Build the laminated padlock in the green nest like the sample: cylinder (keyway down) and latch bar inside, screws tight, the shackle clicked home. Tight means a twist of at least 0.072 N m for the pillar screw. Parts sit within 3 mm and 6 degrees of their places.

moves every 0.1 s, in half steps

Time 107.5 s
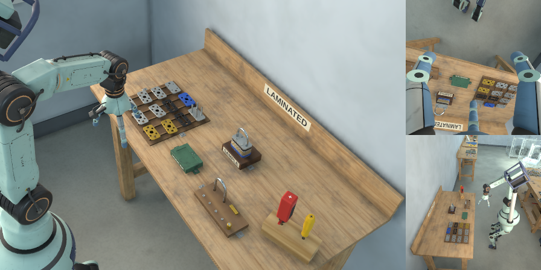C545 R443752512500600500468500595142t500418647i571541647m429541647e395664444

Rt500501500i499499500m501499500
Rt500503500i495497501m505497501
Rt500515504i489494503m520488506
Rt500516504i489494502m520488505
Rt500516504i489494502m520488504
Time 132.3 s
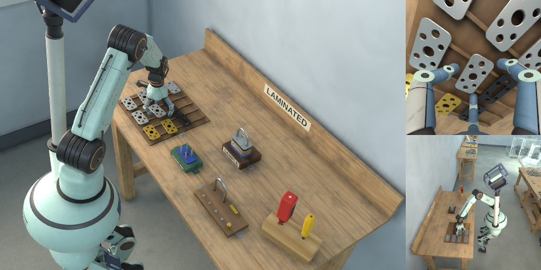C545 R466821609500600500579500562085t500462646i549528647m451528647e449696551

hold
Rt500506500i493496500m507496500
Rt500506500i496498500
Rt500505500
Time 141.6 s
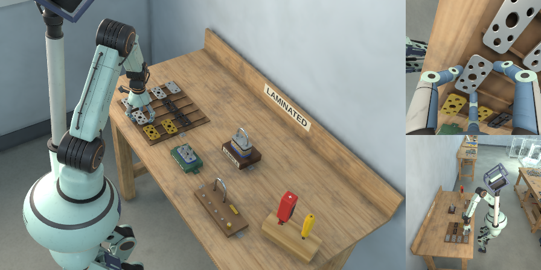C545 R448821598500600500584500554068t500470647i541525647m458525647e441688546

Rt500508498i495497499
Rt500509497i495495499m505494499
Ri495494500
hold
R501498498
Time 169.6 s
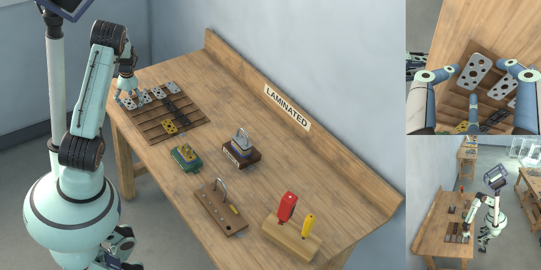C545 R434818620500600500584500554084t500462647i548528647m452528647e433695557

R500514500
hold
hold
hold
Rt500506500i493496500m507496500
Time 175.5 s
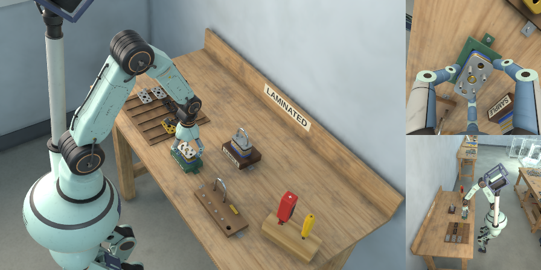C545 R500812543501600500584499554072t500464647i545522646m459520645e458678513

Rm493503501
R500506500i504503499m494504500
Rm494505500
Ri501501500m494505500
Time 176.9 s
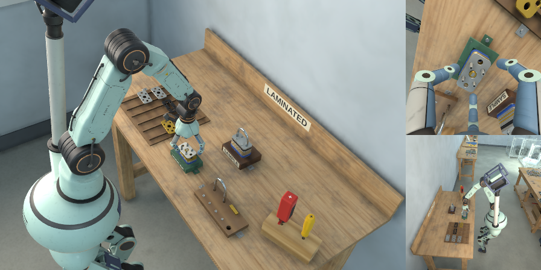C545 R499805543500600500584500554084t500463647i549528646m451528647e455675511

R479484499
R478500502
R486510502
R494514500
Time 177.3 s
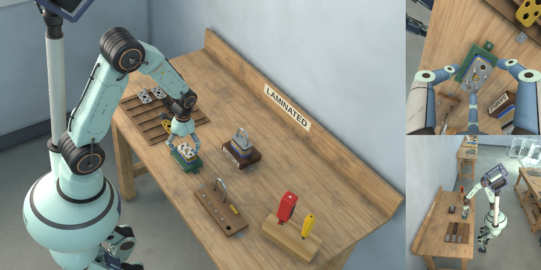C545 R495805543500600500584500554084t500463647i549528646m451528647e452674510

R500514500
R500514500
R500514500
R500512500
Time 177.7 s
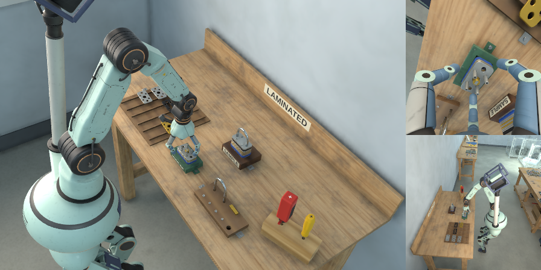C545 R495808543500600500584500554084t500463647i549528646m451528647e454675512

R500508500
hold
hold
hold
R499478504
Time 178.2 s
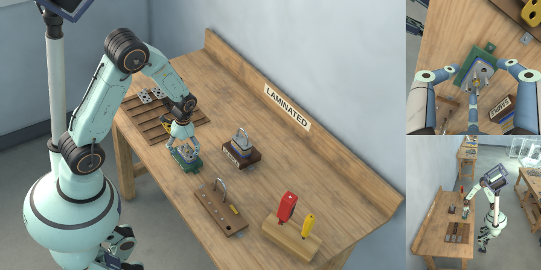C545 R495809543500600500584500554084t500463647i549528646m451528647e455675512

R498458515
R489462538500502500500
R483478560
R480498580500504500500
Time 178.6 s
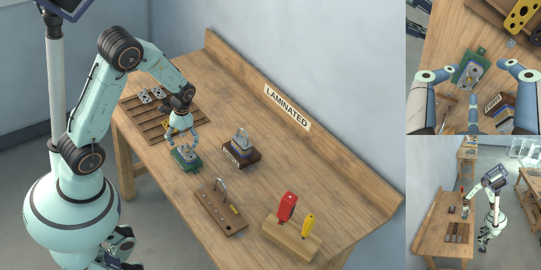C545 R493802550500600500585500553084t500463647i549528646m451528647e450674512

R476514589
R475526593501504502500
R475530593
R476534589502504499500
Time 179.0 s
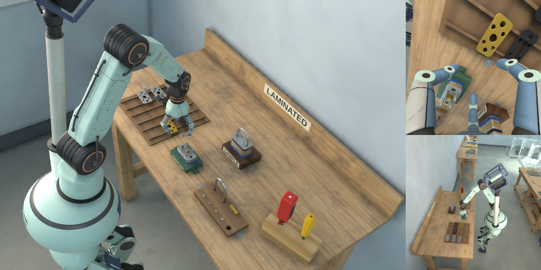C545 R488807570500600499586501551084t500463647i549528646m451528647e453679524

R478534580502504499500
R483534562
R488532547
R494518524
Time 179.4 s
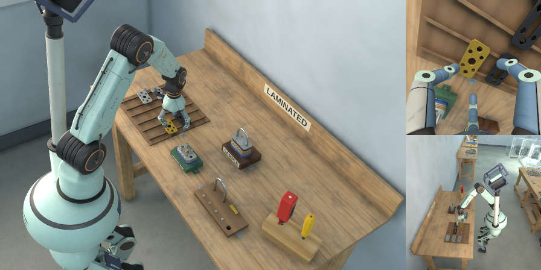C545 R485813584500600499587501549084t500463647i549528646m451528647e455686535

R498506507
hold
hold
R500500500500502500500
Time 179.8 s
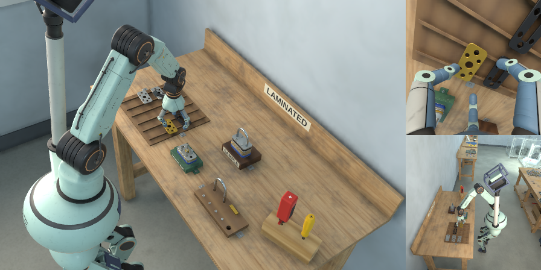C545 R485815585500600500587500549084t500463647i549528646m451528647e456687535

hold
hold
Rt500492500i493496500m507496500
Rt500491500
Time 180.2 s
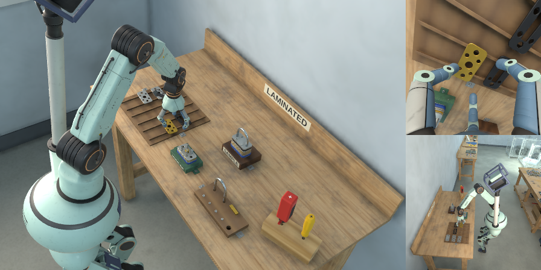C545 R484815586500600500587500549082t500459647i546526647m454526647e455687536

Rt500491500m507497500
Rt500491500i495497500m505497500
Ri495498501m505497501
Ri495498501m505497501
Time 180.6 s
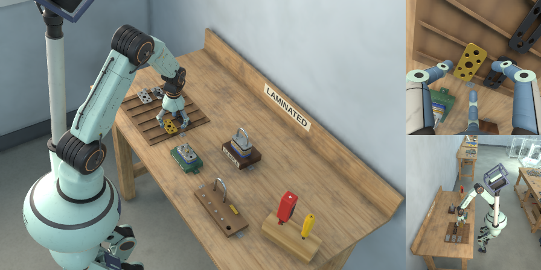C545 R484815586500600500587500549079t500449647i540523647m460523647e456687536

Ri495498500m505498500
Ri495497500m505497500
Ri495497500m505497500
Ri496497500m505497500
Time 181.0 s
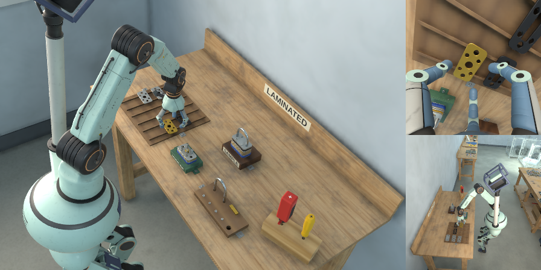C545 R484815586500600500587500549072t500448647i535520647m465520647e456687536

Ri496497500m505497500
Ri495497500m505497500
Rm505497500
Ri495497500m505497500
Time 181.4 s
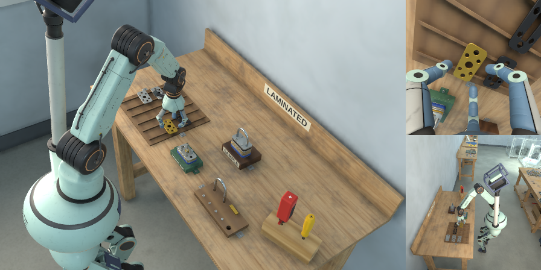C545 R484815586500600500587500549063t500448647i529517647m472516647e455687536

Ri495497500m504498500
hold
hold
hold
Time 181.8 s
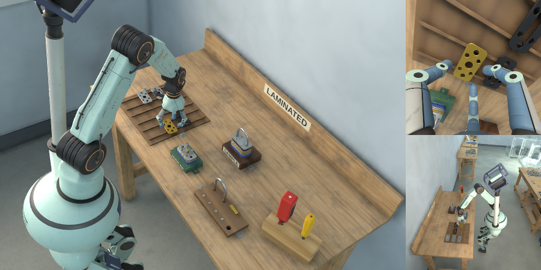C545 R484815586500600500587500549058t500448647i525515647m475515647e455687536

R502514501
R503528503
R503530503
R501524502
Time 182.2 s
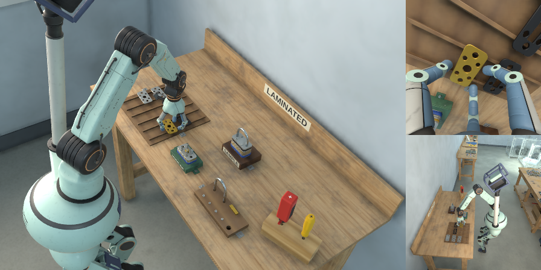C545 R485820586500600499587500549057t500448647i525514647m475515647e457689538

R500512500
hold
hold
Rt500510500
hold
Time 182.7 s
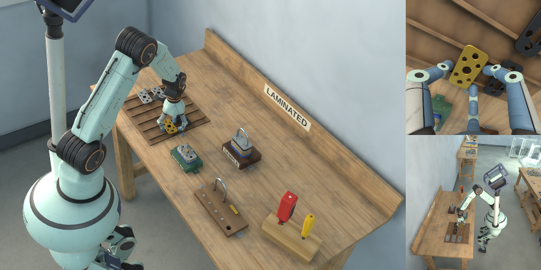C545 R485821586500600500587500549054t500453647i525514647m475515647e458690539

Rt500510500
Rt500509499
Rt500510498m501499499
Rt500511498i499499499m501498499
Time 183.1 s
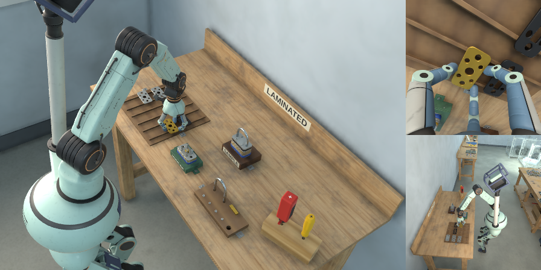C545 R485821586500600500587500549051t500460647i525516647m475516647e458690539

Rt500511498i500498499m500496499
Rt500511498i500496499m501494499
Ri500494498m502493498
Rt500511497i499493498m503492498
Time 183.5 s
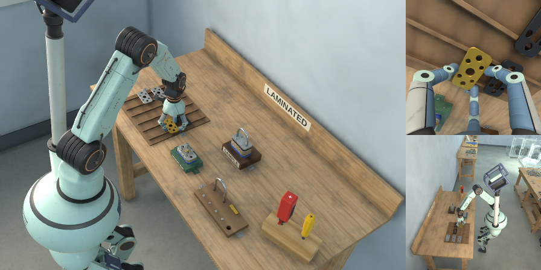C545 R485821586500600500587500549050t500461647i525517646m475517647e458690539

hold
hold
R501480498
R504460491
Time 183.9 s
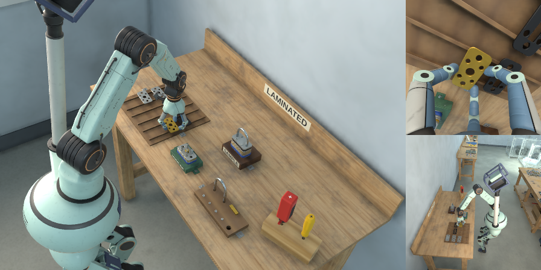C545 R485818586500600500587500549050t500461646i525516646m475517647e457689538

R510454475
R518456458500498500500
R526460443
R530466432500496500500
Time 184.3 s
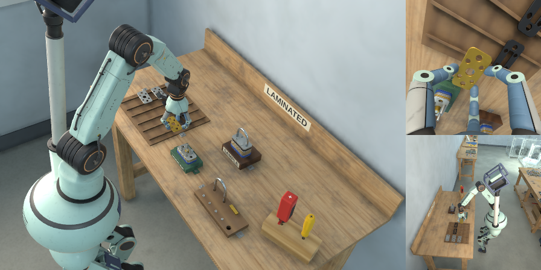C545 R489809576500600500587500550050t500461646i525516646m475517647e455683529

R535472420
R536474416498496501500
R537476414498496501500
R537478414498496501500
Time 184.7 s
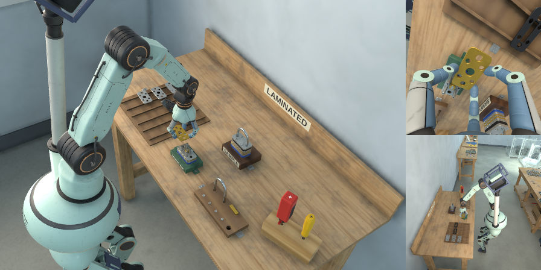C545 R497803557500600500585500552050t500461646i525516646m475517647e454677518

R535484420
R531492430500498500500
R525508446500498500500
R517520462498498499500
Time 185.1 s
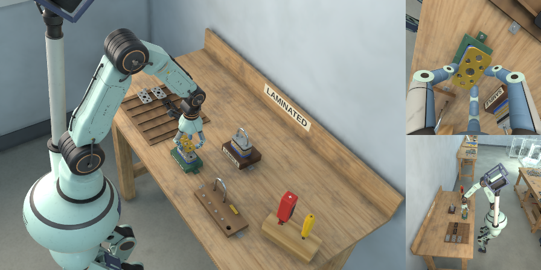C545 R503803543499600501584500554050t500461646i525516646m475517647e455675511

R508514483
hold
hold
R500506500
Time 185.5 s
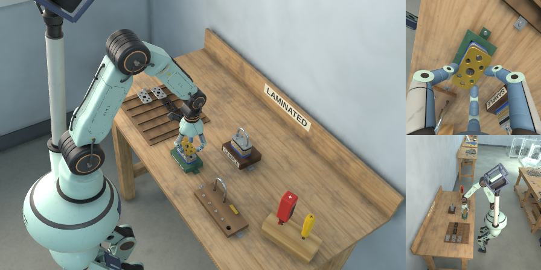C545 R503805542500600500584500554050t500461646i525516646m475517647e456676511

R500514500
R500516500
R500516500
R500522500
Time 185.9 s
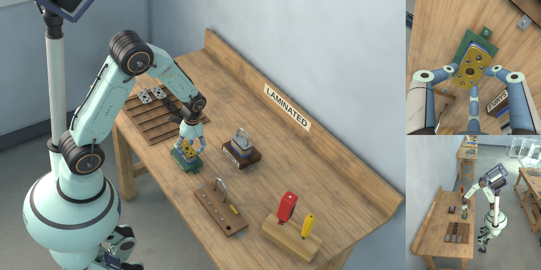C545 R503808542500600500584500554050t500461646i525516646m475517647e458677512

R498528501
R500520500
R500506500
hold
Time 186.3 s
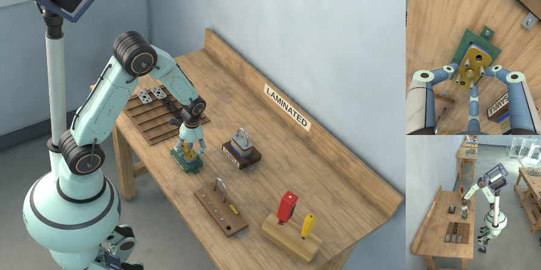C545 R503812542500600500584500554049t500461646i525516646m476516646e460679513

hold
Rt500492500i504502500m496502500
Rt500490501i506504502m493504502
Rt500489501i506504502
Rt500491500i507504501m493504501
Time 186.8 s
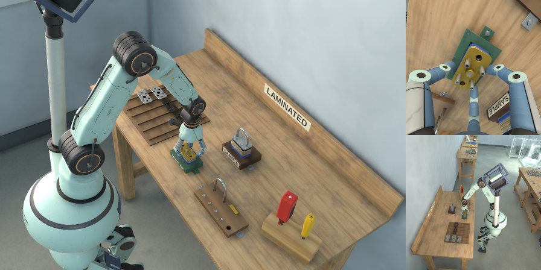C545 R503812542500600500584500554063t500452647i529519647m470519648e460679513

Rt500498500i507503501m494503501
Rt500501499i506502500m494502500
Ri506502500m494501500
Rt500502500i506502500m495501500
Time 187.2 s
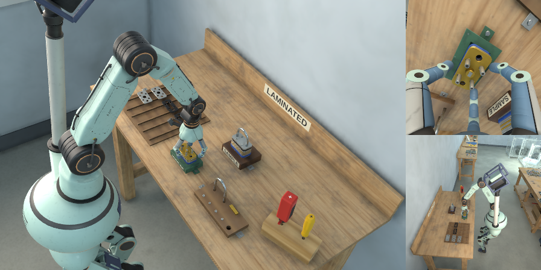C545 R503812542500600500584500554074t500451646i536522648m464522648e460679513

Ri506502500m495502500
Ri505503499m496502499
Ri505503499m496502499
Ri505503499m496502499
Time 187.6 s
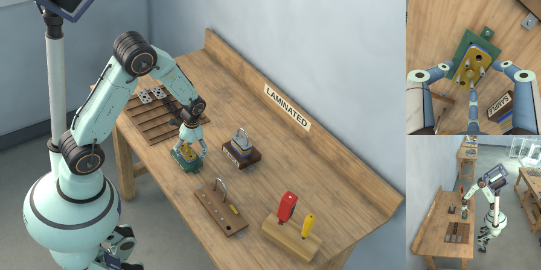C545 R503812542500600500584500554081t500452647i543525647m459524648e460679513

R498496501i505503500m495503500
R496478507i505502500m495503500
R490458517500502500500m495503499
R472464545
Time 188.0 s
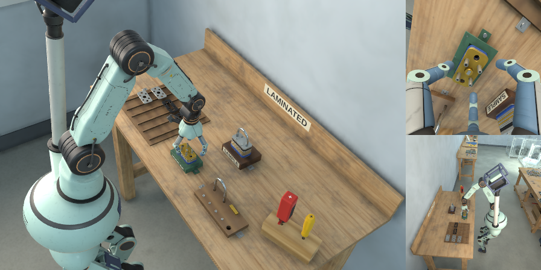C545 R502807544500600500584500554089t500451647i548527647m454527647e457677512

R455482572
R446496591
R443504596501502502500
R441510596
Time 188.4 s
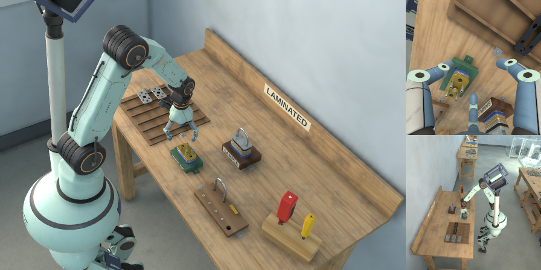C545 R492805562500600499585500553091t500451647i549528647m452528647e453677519

R441510596
R441510598
R441508598502502499500
R441508596
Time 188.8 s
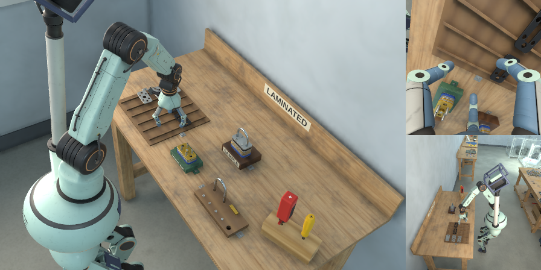C545 R479807583500600499585500552091t500451647i549528647m452528647e451681530

R441510596
R443510596
R441510596502502501500
R441508596
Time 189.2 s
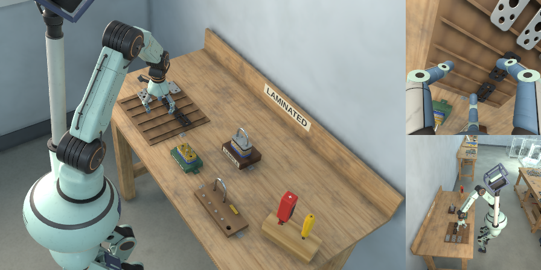C545 R467809604500600499586500551091t500451647i549528647m452528647e447688543

R441508596
R443510596
R444512592501502502500
R454518574
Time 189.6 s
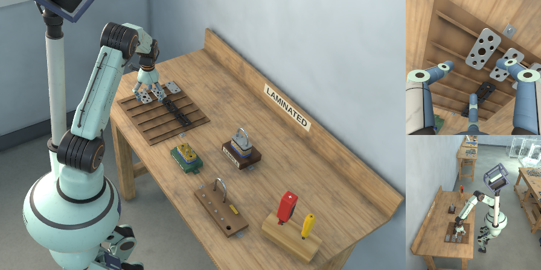C545 R454811625500600499586500550091t500451647i549528647m452528647e441697556

R468524552
R486518526
R496506507
hold
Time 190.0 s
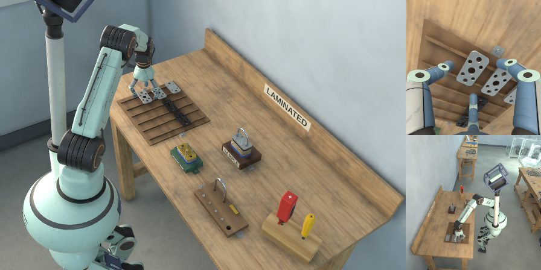C545 R450815632500600499587501550091t500451647i549528647m452528647e439703561

hold
R500500500
hold
Rt500509500
hold
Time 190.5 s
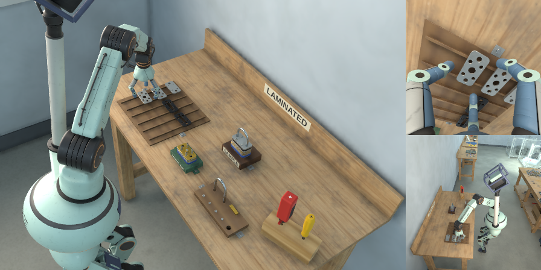C545 R450815632500600500587501550090t500453647i549528647m452528647e439703561

Rt500509500
hold
hold
hold
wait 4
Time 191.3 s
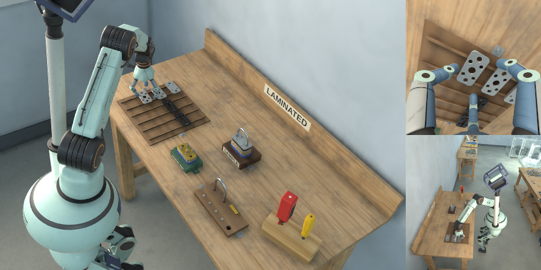C545 R450815632500600500587501550084t500462647i549528647m452528647e439703561

R499514498
R498528499
R498532499
R499526498
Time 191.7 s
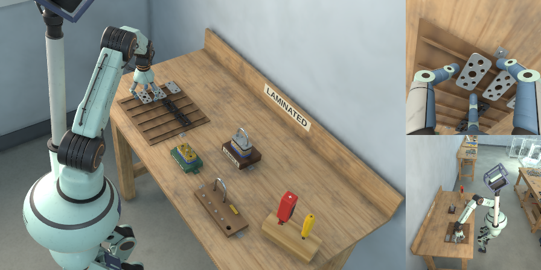C545 R450819632500600500587501550084t500462647i549528647m452528647e440705563

R500514500
hold
hold
Ri500501499
Rt500507500i493497500m507496500
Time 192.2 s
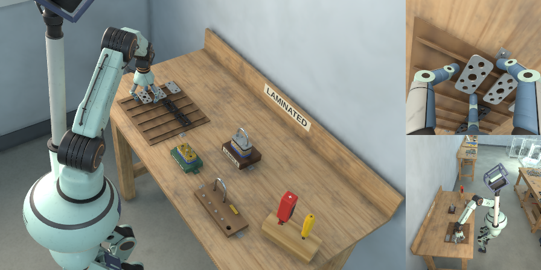C545 R450821632500600500587500550084t500462647i548528647m452528647e440705563

hold
Rt500507500i493496500
Rt500505500m506497500
Rm505497500
Rt500505499i496497500m506496500
R500500500t500506498i495496499
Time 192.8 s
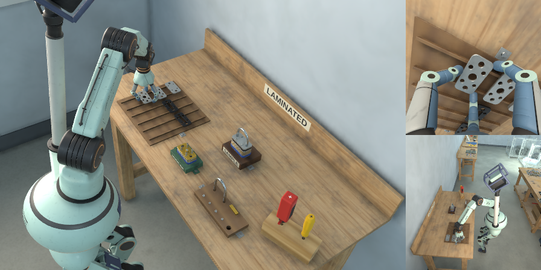C545 R450821632500600500587500550069t500470647i542524647m458524647e440705563

Rt500508497i494495499m506495499
Rt500509496
Rt500510496
Ri495494500
hold
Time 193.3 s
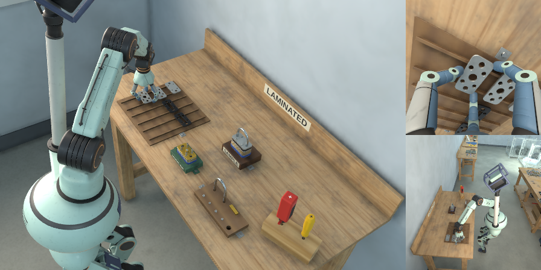C545 R450821632500600500587500550068t500472646i542525647m458525647e440705563

hold
R506482490
R513468478
R526466458
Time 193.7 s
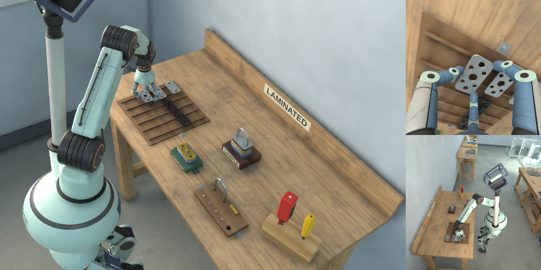C545 R452817628500600500587500550068t500472646i542525647m459525647e440702561

R536474439
R544478424499498498500
R548480417
R550482414
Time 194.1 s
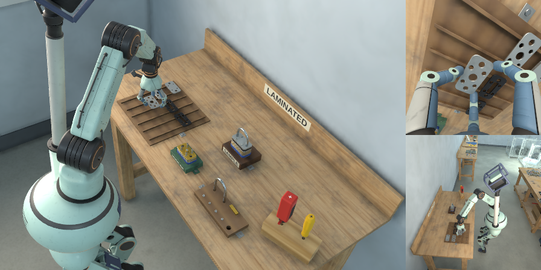C545 R461812612500600500586500551068t500472646i542525647m459525647e444692550

R553484411498498501500
R553484411
R551482412
R551482412500498500500
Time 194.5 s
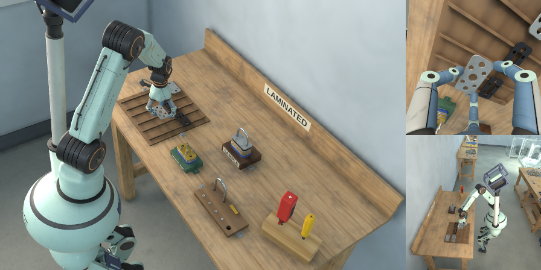C545 R472808592500600500586500552068t500472646i542525647m459525647e448684537

R553484410
R553484410
R551482412498498499500
R551482412
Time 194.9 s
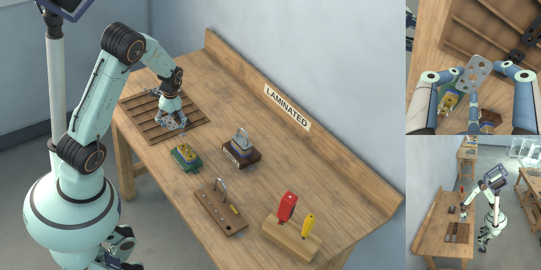C545 R483805573500600501585500553068t500472646i542525647m459525647e450678525

R551484412
R553484411
R550486414498498501500
R547490419
